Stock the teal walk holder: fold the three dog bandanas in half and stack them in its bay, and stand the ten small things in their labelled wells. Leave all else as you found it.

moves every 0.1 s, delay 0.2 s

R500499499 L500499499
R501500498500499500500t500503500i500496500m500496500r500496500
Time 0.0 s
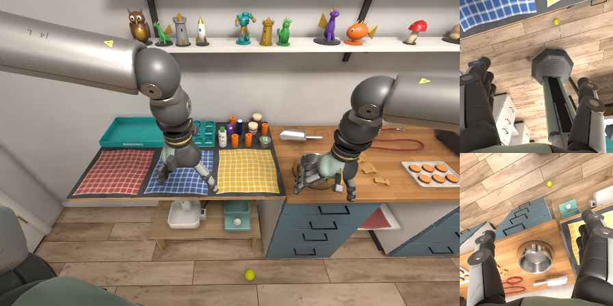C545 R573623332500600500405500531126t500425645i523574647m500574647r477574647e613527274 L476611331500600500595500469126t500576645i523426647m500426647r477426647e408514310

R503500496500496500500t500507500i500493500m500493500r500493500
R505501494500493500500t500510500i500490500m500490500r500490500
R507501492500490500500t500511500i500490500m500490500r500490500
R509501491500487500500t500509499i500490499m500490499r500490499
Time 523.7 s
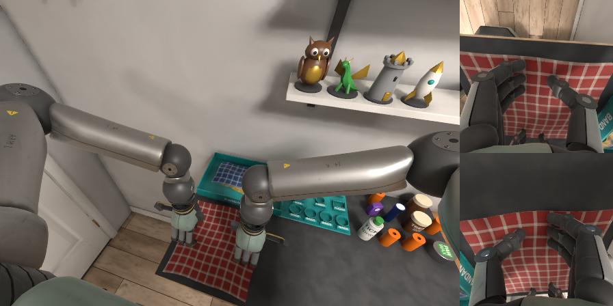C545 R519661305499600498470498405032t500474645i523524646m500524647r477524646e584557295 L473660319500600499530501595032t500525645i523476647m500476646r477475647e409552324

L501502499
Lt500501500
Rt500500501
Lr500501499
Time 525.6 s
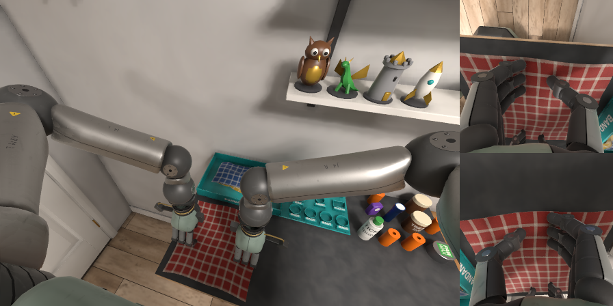C545 R519661305500600500470500405031t500475645i523524646m500524647r477524646e583557295 L472661319500600500530500595032t500525645i523476646m500476646r477476646e410553324

Rt500498500
Li500500501
hold
Rt500501500i500499500m500498500r500499500 Lt500500501i500502500m500501500
Rt500504500i500495500m500496500r500495500 L501502499t500497500i500505500m500504500r500504501
L501501499500500500500t500496500
Rt500503500i500499500m500498500r500499500 Lt500499499i500501499m500501500r500501500
Rt500510497i500497499m500494498r500497499 L501501498501501499500t500493498i500505499m500502500r500502499
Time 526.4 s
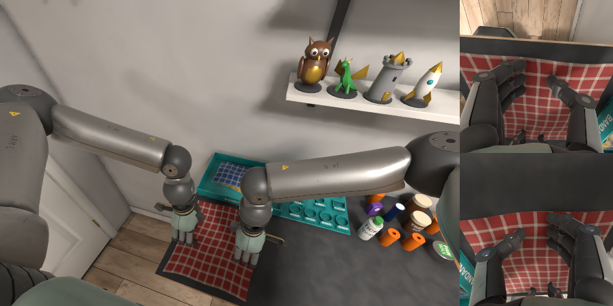C545 R519661305500600500470500405031t500475645i523522646m500523647r477522646e583557295 L472661319500600500530500595029t500524645i523477647m500478646r477478647e410553324

R501502498500500500500t500516495i500494498m500490497r500494498 Lt500487496i500508498m500505499r500505498
Rt500517494i500493498m500490497r500493498 L500501499500500500500t500483494i500510498m500508498r500508498
Ri500493498m500493498r500494498
Rt500505499i500495500m500496500r500496500 Lt500508503i500499501m500498501r500498501
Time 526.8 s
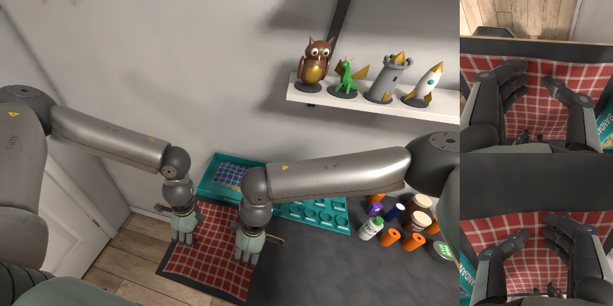C545 R519661305500600500470500405014t500484643i523519645m500517645r477517645e583557295 L472661319500600501531499595017t500516643i523480646m500481646r477481646e409553324

R501499499t500501501i500497500 L501499499r500496502
Li500495502
Rt500501501i500498500m500498500r500498500 Li500495502m500497501
Rt500502500i500498500m500498500r500498500 Lm500497501r500498501
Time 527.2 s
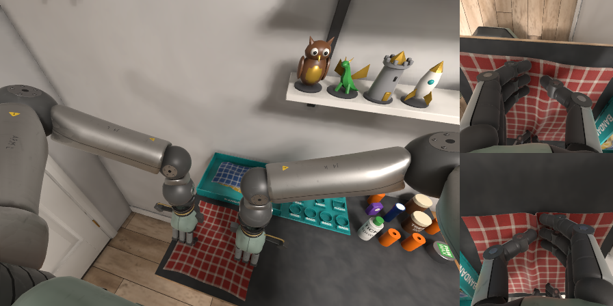C545 R519661305500600500470500405002t500491641i523513645m500512645r477513645e583557295 L472661319500600501531500595017t500517644i523483646m500483646r477483646e409553324

Ri500497500m500498500r500498500 Li500495501r500498501
Rt500502500m500498500r500498500 Lt500503501i500495501
Rt500506498i500496499m500496499r500496499 Li500495501m500498501r500498501
Rt500507497i500496499m500495499r500496499
Rt500507497i500496499m500495499r500496499 Li500496501r500497500
Ri500497499m500494498r500497499 Lt500502500m500498500
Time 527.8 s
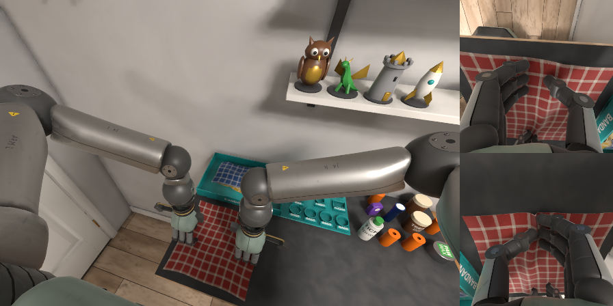C545 R519661305500600500470500405000t500493641i523510645m500510645r477510645e583557295 L472661319500600501531499595022t500520645i523481647m500481647r477482647e409553324

Rt500506498i500497500r500497500
Rm500494498r500498500 Li500497501r500499500
Lr500501500
Rt500506498i500498500m500493498r500498500
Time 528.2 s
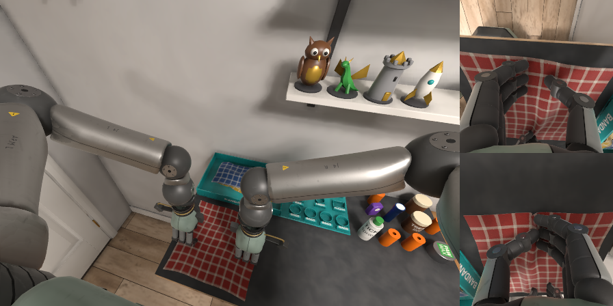C545 R519661305500600500470500405000t500496640i523506644m500509645r477506644e583557295 L472661319500600501531499595023t500521645i523480647m500481647r477480647e409553324

Rm500492498
Li500498500
Rt500506497i500498499r500498499 Li500498500
Rt500507497m500491497 Li500498501
hold
L500499498
R500499498r500499500 L500498498t500499500r500501500
R500498498 L500495499m500501500
R501497498i500499500r500499500 L500493499499500501500
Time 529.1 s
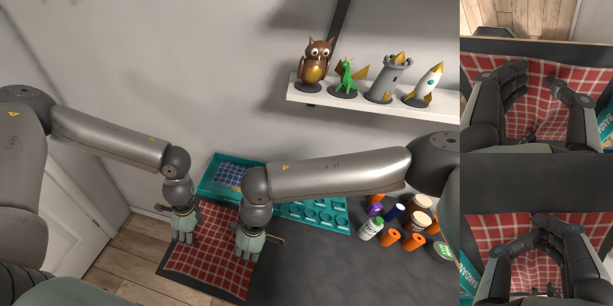C545 R519661305500600500470500405000t500498641i523503643m500509646r477502643e583557295 L472661319500600500531500595025t500522645i523480647m500479647r477480646e409553324

R501495498m500490496 L501493499498500501500i500501499
R501494499r500499500 L502493499498500501500i500502499
R500494500i500499500m500489496 L501494499
R500495500t500506498 L500496499499500500500
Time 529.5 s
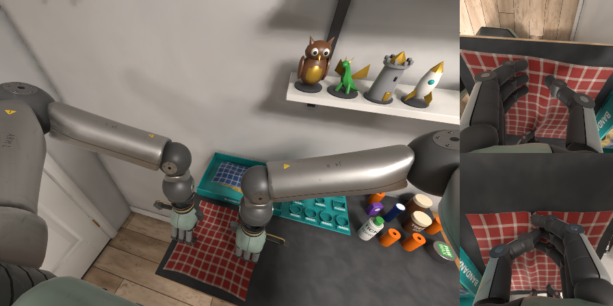C545 R519660305500600500470500405000t500499640i523502643m500510647r477502643e584556295 L472659319499600499531501595023t500521645i523479647m500480647r477481646e409552323

R500497499 L500498499499500500500
Rr500499500
Rt500506497i500499500m500488495
hold
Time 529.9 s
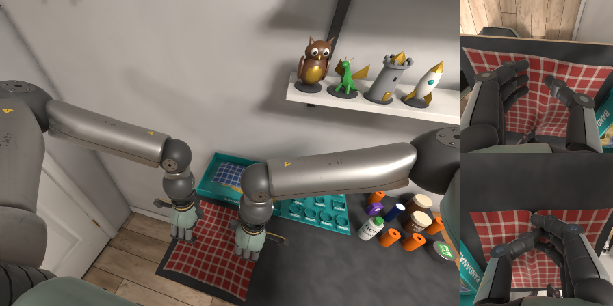C545 R519658305500600500470500405000t500499641i523501643m500511647r477501643e584555295 L472657319499600497531503595023t500521645i523480647m500480647r477481646e409551323

Rt500506497m500487495r500499500 Lt500501500i500499500m500499500r500498500
Ri500499500 Lt500505500i500496500m500495500r500495500
L501500500t500508500i500492500m500492500r500492500
Rt500507497r500499500 L501500502r500493500
L501500503
L501501502
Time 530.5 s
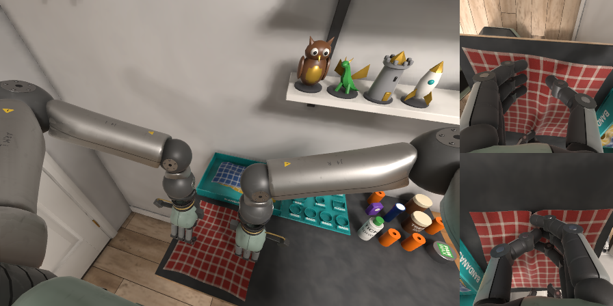C545 R519658305500600500470500405000t500500641i523500643m500511648r477500643e584555295 L472657319499600497531503595027t500523645i523478647m500478647r477478646e409551323

Ri500499500m500486495 L501502500
Rr500499500 L500503499
L500504498
Ri500499500 L500503498
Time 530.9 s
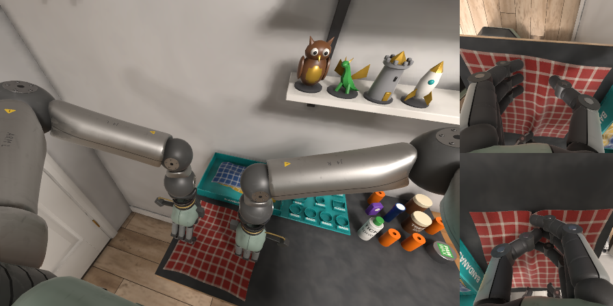C545 R519658305500600500470500405000t500500641i523500643m500511648r477499643e584555295 L473658320499600497531503595039t500529645i523472647m500473647r477473647e410551324

Rt500508496 L501502499
hold
Rm500485494
Rr500499500
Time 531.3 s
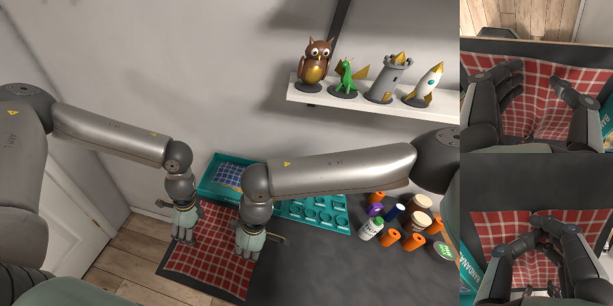C545 R519658305500600500470500405000t500500641i523499643m500511648r477498643e584555295 L472660320499600497531503595039t500529645i523472647m500473647r477473647e410552324

Ri500499500
hold
L500500499
L500501499
L501502498
L501502498
L501502499
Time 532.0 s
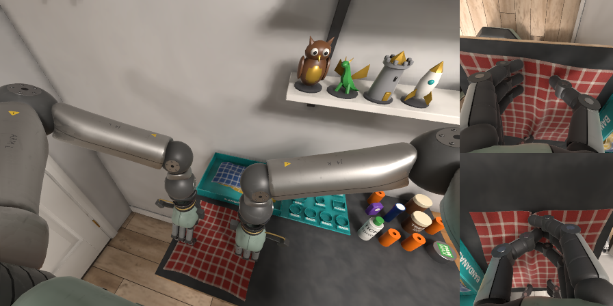C545 R519658305500600500470500405000t500501641i523498643m500511648r477498643e584555295 L472660320499600497531503595039t500529645i523472647m500473647r477473647e410553324

L500503499
L500502498500500500500
hold
R501499499 Lt500502501
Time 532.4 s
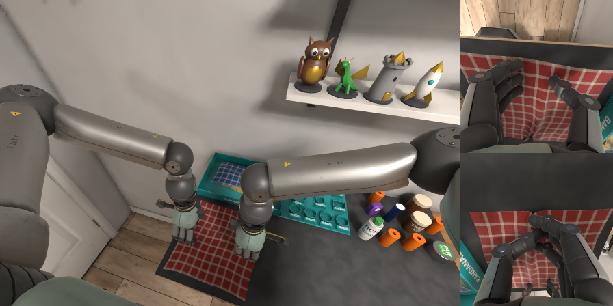C545 R519658305500600500470500405000t500501641i523498643m500511648r477498643e584555295 L473661321499600498531503595038t500528644i523472647m500473647r477473647e410553324

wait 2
Lt500501501i500501500m500501500r500501500
Lt500497501i500505500m500505500r500504500
Lt500496500i500503500m500502500r500502500
Lt500500501i500501500
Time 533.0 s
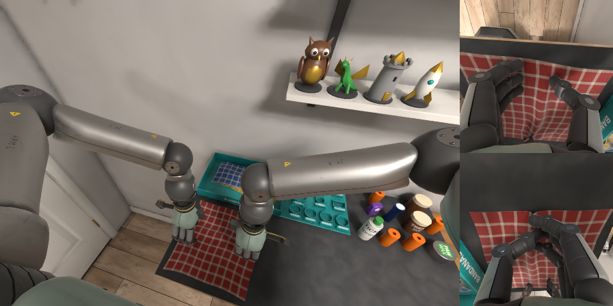C545 R519658305500600500470500405000t500501641i523498643m500511648r477498643e584555295 L473661321499600498531502595038t500529645i523472647m500473647r477473647e410553324

Lt500497500i500502500m500502500r500502500
Lt500495498i500503499m500503499r500503499
Lt500488497i500506499m500506499r500506499
Lt500483495i500508498m500508498r500508498
Li500507498m500507498
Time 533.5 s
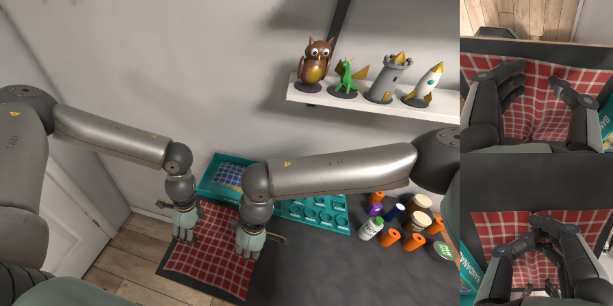C545 R519658305500600500470500405000t500501641i523498643m500511648r477498643e584555295 L473661321499600498531502595034t500527645i523476647m500476647r477476646e410553324

L500501498i500505499m500505499r500505499
Lt500498500i500503500r500502500
L501501498t500503502i500501501m500500501r500500501
Lt500505503i500500501
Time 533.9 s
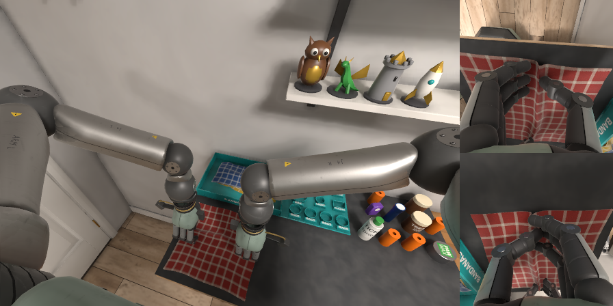C545 R519658305500600500470500405000t500501641i523498643m500511648r477498643e584555295 L472661320499600497531503595011t500512641i523484645m500484644r477483645e410553324

L501502499t500505503
Lt500504502i500499501m500499501r500499501
L501502499t500505502
L501501499
Lt500505502m500498501
hold
Lr500498501
Lt500505502
hold
Li500499501
Lt500504502r500499501
Lt500500501i500501500m500501500r500501500
Lt500495498i500504499m500504499r500504499
Lt500490496i500507498m500507498r500507498
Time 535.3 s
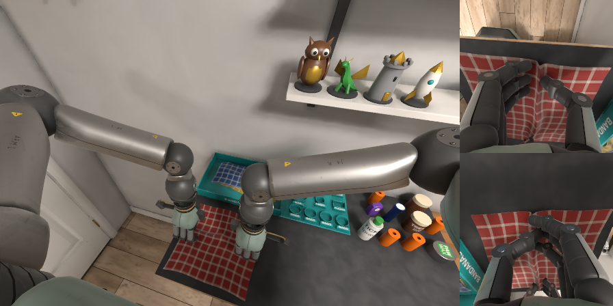C545 R519658305500600500470500405000t500501641i523498643m500511648r477498643e584555295 L472661320499600497531503595013t500515643i523484646m500484646r477484646e410553324

Lt500490496
hold
Lt500495499i500506499m500503500r500504500
Lm500504500r500503500
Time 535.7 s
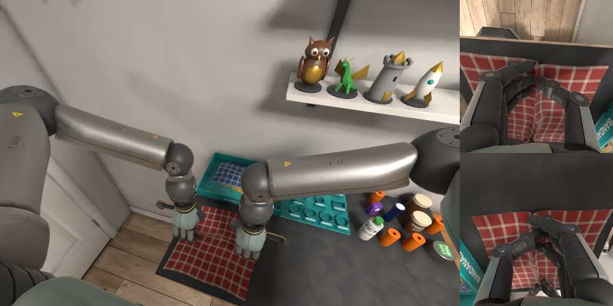C545 R519658305500600500470500405000t500501641i523498643m500511648r477498643e584555295 L472661320499600497531503595000t500507640i523487645m500490644r477489644e410554324

Lt500496499i500506499
Lt500495498i500505499m500505499r500503499
Lt500494498m500506498
hold
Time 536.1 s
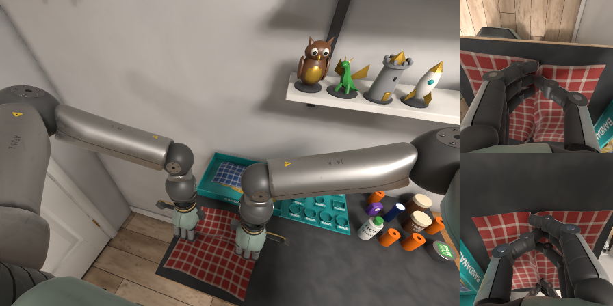C545 R519658305500600500470500405000t500501641i523498643m500511648r477498643e584555295 L472661320499600497531503595000t500506640i523493644m500489645r477493644e410553324

L500502499r500502500
Lt500494498i500502500m500507499
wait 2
L500502499t500493497m500508498r500502500
Li500502500
R500498499t500503498i500504501m500489495r500504501 Lm500509498
R500497499t500488502i500516503m500502498r500516503
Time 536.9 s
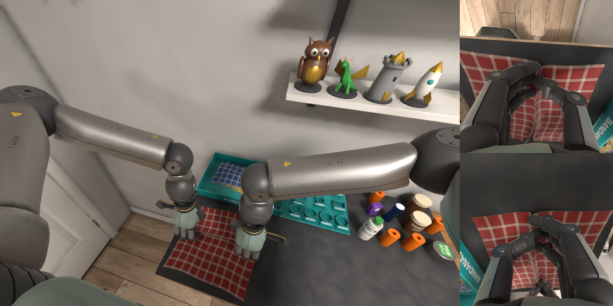C545 R519658305500600500470500405000t500501641i523498643m500511648r477498643e584555295 L472661320499600497531503595000t500506641i523496644m500489645r477495644e410553324

R501497499t500476503i500527503m500514498r500526503
R501497499499500500500t500476503i500522502m500515498r500522502 Lt500492497
R501498499498500501500t500478502i500518501m500515500r500518501 Lr500502499
R500499499498500501500m500508500
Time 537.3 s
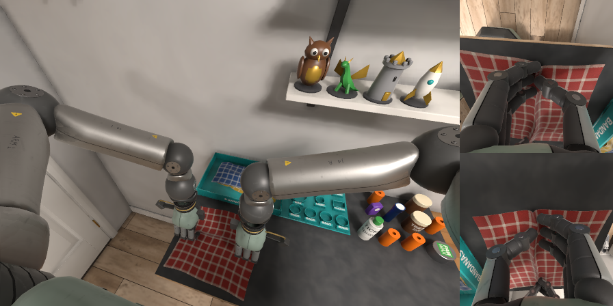C545 R519657305500600500470500405003t500493643i523510646m500513647r477510646e584555295 L472661320499600497531503595000t500506641i523497644m500489646r477496644e410553324

Ri500505500 Lt500492496i500501499m500510497
hold
hold
Li500501500
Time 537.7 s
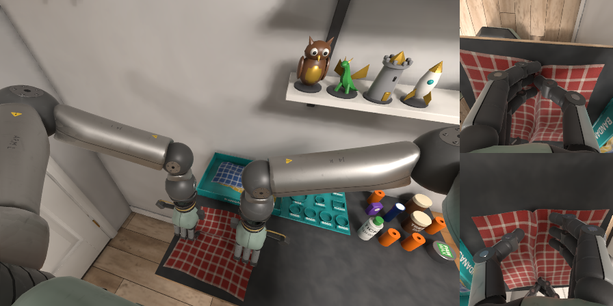C545 R518657305499600498470497405038t500471645i523527647m500527647r477527647e584555295 L472661321499600497531503595000t500505642i523498643m500489646r477497644e410553324

hold
hold
R501499500
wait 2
R500501498
R499502497
R499505497
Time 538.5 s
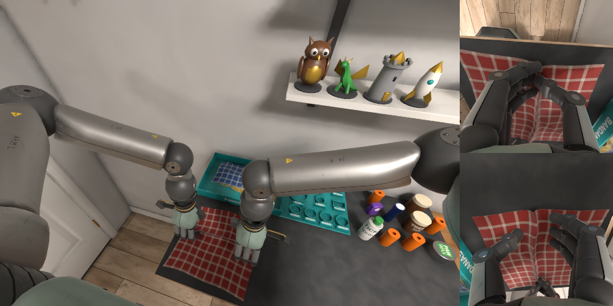C545 R519657305499600498470497405039t500471645i523528646m500528647r477528647e584555295 L472661321499600497531503595000t500505642i523498643m500489646r477497644e410553324

R500507498
R500506498500501500500
R500503498
R500502499
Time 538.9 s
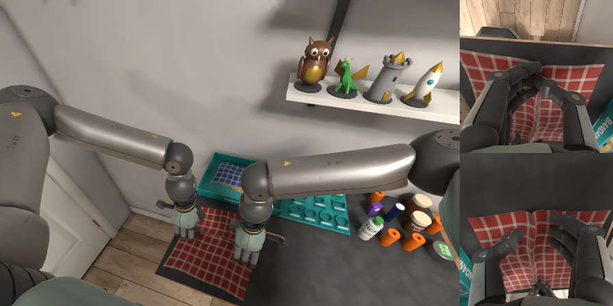C545 R518659304499600498470497405039t500471645i523528646m500528647r477528647e584556295 L472661321499600497531503595000t500505642i523498643m500489646r477497644e410553324

hold
hold
R501499499
hold
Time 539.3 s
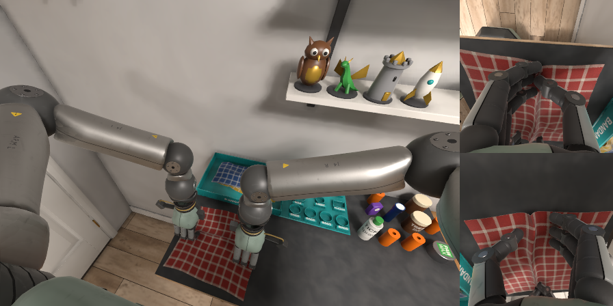C545 R518660304499600497469497405039t500471645i523528646m500528647r477528647e583557295 L472661321499600497531503595000t500505642i523498643m500489646r477497644e410553324

R501500499
R500501499
R500502499
R500503499
hold
R501503499
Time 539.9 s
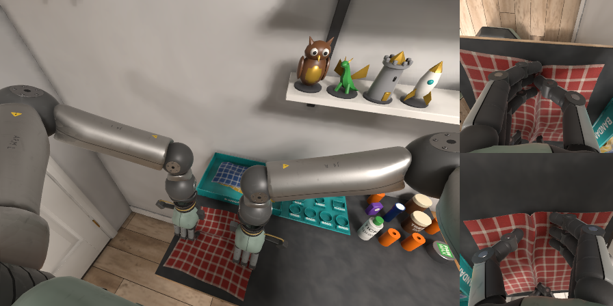C545 R518661304499600497469497405039t500471645i523528646m500528647r477528647e583558295 L472661321499600497531503595000t500505642i523498643m500489646r477497644e410553324

R501502499
Rt500499501
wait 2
Rt500502501i500497500m500497500r500496500
Rt500504501i500495500m500495500r500495500
hold
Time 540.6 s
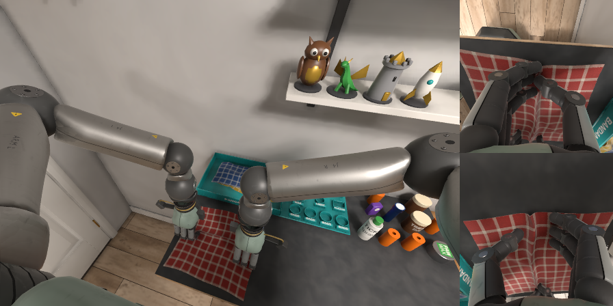C545 R518661305500600498469498405038t500471644i523528646m500528647r477528647e583558295 L472661321499600497531503595000t500505642i523498643m500489646r477497644e410553324

Rt500503500i500499500m500499500r500498500
Rt500509498i500497499m500496499r500496499
Rt500501500i500500501m500499500r500499500
R500502497t500507498i500497499m500497499r500497499
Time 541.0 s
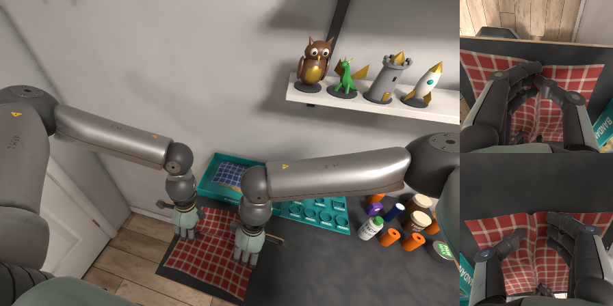C545 R518661305500600498469498405033t500473645i523523646m500523647r477523647e583558295 L472661321499600497531503595000t500505642i523498643m500489646r477497644e410553324

Rt500499500i500500501m500501500r500501500
Rt500506499i500498500m500498500r500498500
Rt500511497i500496499m500496499r500495499
Rt500515496i500494498m500494499r500493498
Rt500500501i500502500m500502500r500503500
Rm500504501r500505501
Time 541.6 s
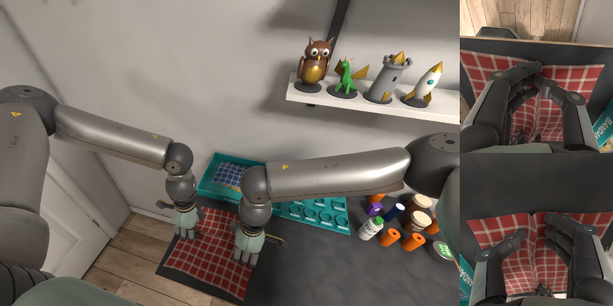C545 R518661304500600498469498405024t500478644i523520646m500519646r477519646e583558295 L472661321499600497531503595000t500505642i523498643m500489646r477497644e410553324

Rt500491503
Rt500491503
Rt500499502i500497501m500497501r500497501
Rt500502501i500496500m500496500r500496500
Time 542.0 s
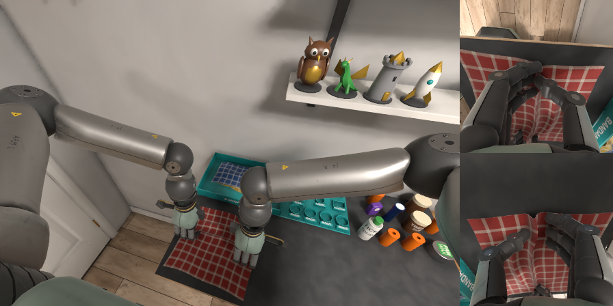C545 R518661304499600497469497405023t500481643i523522646m500522646r477522646e583558295 L472661321499600497531503595000t500505642i523498643m500489646r477497644e410553324

R501502501i500495500m500495500r500495500
Rt500503501i500494500m500495500r500494500
R501501499t500503501m500495500r500495500
Ri500494500m500495500r500495500
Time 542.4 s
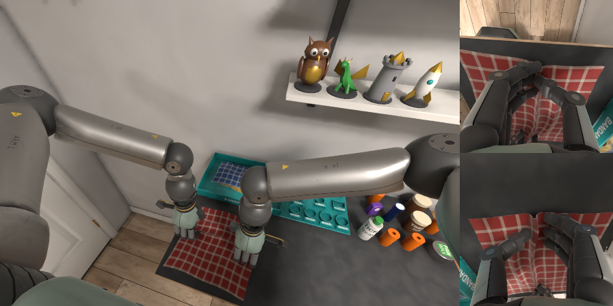C545 R518661304499600498469498405017t500483644i523520647m500518647r477518647e583558295 L472661321499600497531503595000t500505642i523498643m500489646r477497644e410553324

Rt500504501i500494500m500495500r500494500
Rt500504500i500494500m500495500r500495500
Rt500499500i500494500m500495500r500495500
Rt500499500i500494500m500495500r500494500
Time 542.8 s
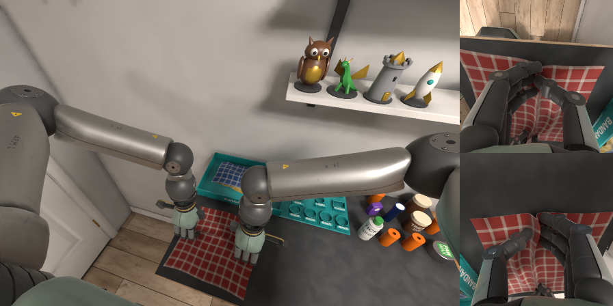C545 R518661305499600498469498405010t500485645i523514647m500513647r477512647e583558295 L472661321499600497531503595000t500505642i523498643m500489646r477497644e410553324

Ri500493500m500495500r500494500
R500501498i500493499m500495500r500494500
Rt500501500i500495499m500494500r500494500
Ri500499499m500494500
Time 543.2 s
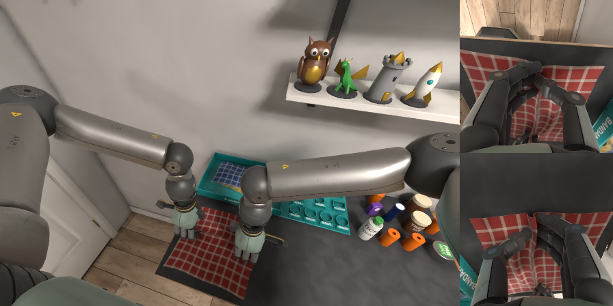C545 R518661304499600498469498405006t500484645i523509648m500507647r477506647e583558295 L472661321499600497531503595000t500505642i523498643m500489646r477497644e410553324

Rt500504499i500497499m500498499r500498499
Rt500510496i500494498m500495497r500496497
Rt500516493i500491496m500493496r500493496
Rt500517492i500492496m500493496
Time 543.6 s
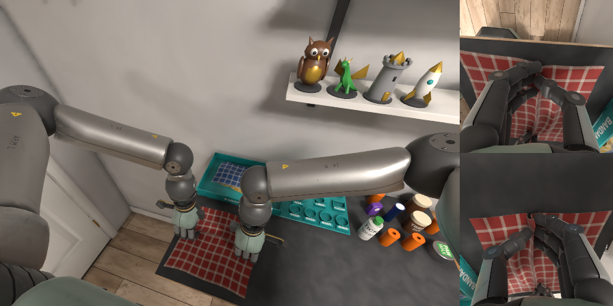C545 R518661304499600498469498405001t500484645i523504647m500503647r477501647e583558295 L472661321499600497531503595000t500505642i523498643m500489646r477497644e410553324

R501501499t500515494r500495498
Rt500514494i500497499
hold
R501502498
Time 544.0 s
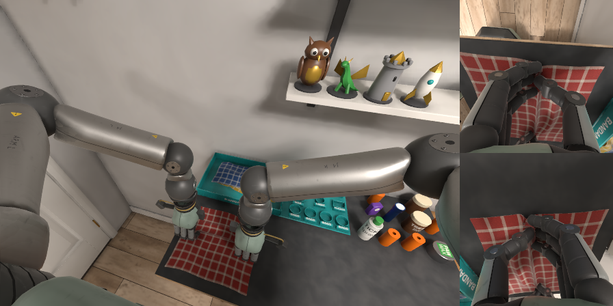C545 R518661304499600498469497405000t500489644i523496643m500505646r477496644e583558295 L472661321499600497531503595000t500505642i523498643m500489646r477497644e410553324

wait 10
R501501498
hold
hold
hold
R501501499 L501502499
R500500499 L501501498
R499498499 L502499498
R499497499m500490496 L502497498501500499500
R499495499 L503496498
R499494499501500500500t500512494 L503494498t500492496r500502500
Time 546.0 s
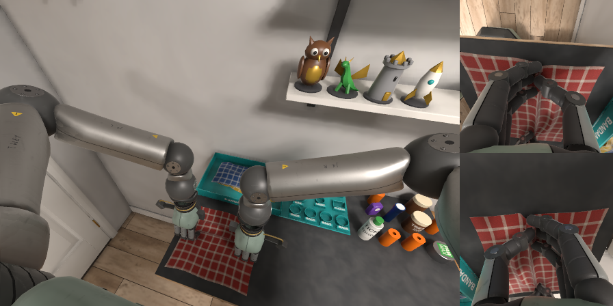C545 R518661304499600497469497405000t500489644i523496643m500505646r477496644e583558295 L473661320499600497531503595000t500505642i523498643m500489646r477497644e410553324

R499494499i500499500m500489496 L503493497m500511496
R499494499 L502493498
R499494499 L502493498t500492497i500501500
R498495500 L502494498
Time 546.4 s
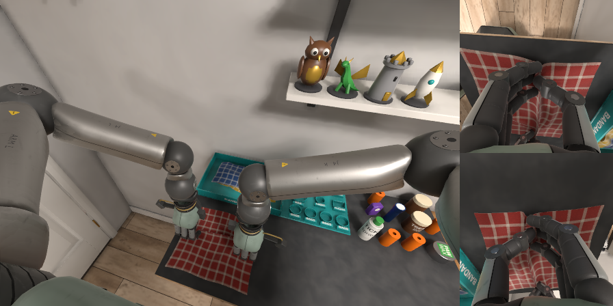C545 R517659304499600498469498405000t500490643i523495643m500506647r477494643e583556295 L474659320500600498531502595000t500504641i523499643m500488647r477498644e410552324

R498495500 L502494498m500512496
R499495499 L502495498501500500500t500492496i500501500r500501500
R500496499 L502496498i500501500m500513495
R500497499 L501497498m500514495
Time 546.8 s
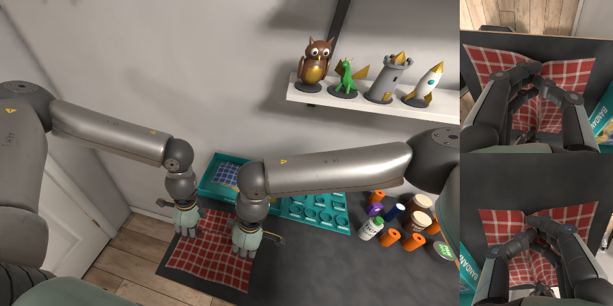C545 R516657305499600498469498405000t500491643i523495643m500506647r477494643e582555295 L474656319500600498531502595000t500503642i523499643m500488648r477499644e410551324

Li500501500r500501500
R501499499
Li500501500r500501500
Li500501500
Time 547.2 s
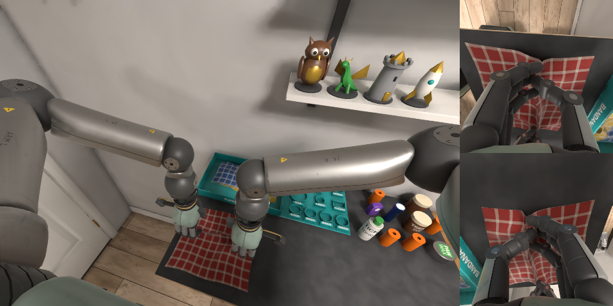C545 R516656305499600498469498405000t500491643i523495643m500507647r477494643e582555295 L475655319500600499531501595000t500501640i523500643m500490647r477500644e410551324

Lt500494497
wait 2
L501498499t500495498
L500497499t500505501i500491502m500503497r500491502
Lt500521504i500480503m500489499r500480503
L499498499t500529504i500474503m500487499r500478502
